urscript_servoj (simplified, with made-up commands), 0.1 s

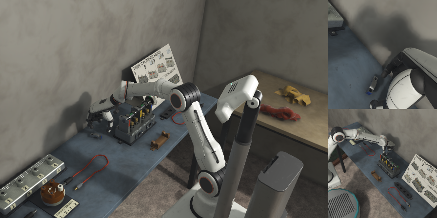R joints 9 34 86 28 40 -73, 770 -12 906, 0 -1 -100, 89 46 0, 44, tips 21 21 177, 21 112 178, 8 62 105, -14 57 94, -30 55 84. Torso joints 478. Base. Camera -359 993 2146, 47 -66 -59, -77 -64 9
servoj([0.1498, 0.5940, 1.5024, 0.4858, 0.6931, -1.2768])
rq_move(172)
set_thumb([0.021, 0.021, 0.177])
set_index([0.021, 0.112, 0.178])
set_middle([0.008, 0.062, 0.105])
set_ring([-0.014, 0.057, 0.094])
set_little([-0.030, 0.055, 0.084])
set_torso([0.478])
set_base([0.000, 0.000, 0.0000])

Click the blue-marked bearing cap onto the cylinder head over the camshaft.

servoj([0.1368, 0.6229, 1.4832, 0.4854, 0.6855, -1.2621])
